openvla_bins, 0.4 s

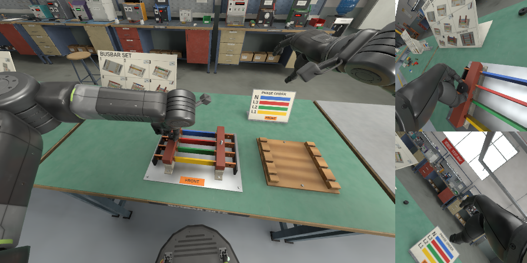R 266 -205 408, 6 5 100, -28 -96 6, 79, tips 15 0 125, 24 94 125, 7 94 125, -10 40 66, -22 39 59. L -98 16 505, -1 68 74, 67 55 -50, 14, tips 14 -28 124, 15 -68 125, 7 -45 64, -10 -42 57, -22 -41 52. Base. Camera 481, 0 -68 -74

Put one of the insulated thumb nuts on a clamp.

128 128 128 128 128 128 209 128 128 128 128 128 128 128 128 128 128 128 128 128 128 128 128 128 128 127 228 237 0 128 125 127 128 130 128 128 128 127 128 128 128 128 128 128 128 128 128
